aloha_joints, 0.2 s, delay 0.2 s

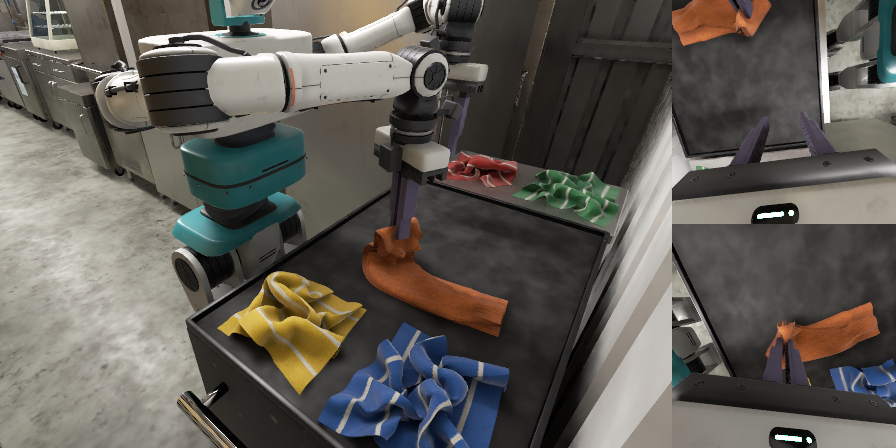R joints 103 16 -96 82 -76 89 1, 485 -41 1033, -2 0 -100, 90 -43 -2, 7. L joints 122 44 -106 103 -64 88 -34, 436 185 1107, 0 -9 -100, -100 0 0, 57. Torso joints 401. Base. Camera 732 -537 1382, -52 67 -53, 79 62 0
[2.132, 0.776, -1.849, 1.795, -1.110, 1.537, -0.600, 0.44, 1.801, 0.276, -1.682, 1.432, -1.327, 1.558, 0.013, 0.05, 0.401, 0.000, 0.000, 0.000]

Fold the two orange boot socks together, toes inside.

[2.131, 0.775, -1.849, 1.795, -1.110, 1.538, -0.600, 0.44, 1.796, 0.274, -1.678, 1.409, -1.325, 1.563, -0.036, 0.04, 0.401, 0.000, 0.000, 0.000]
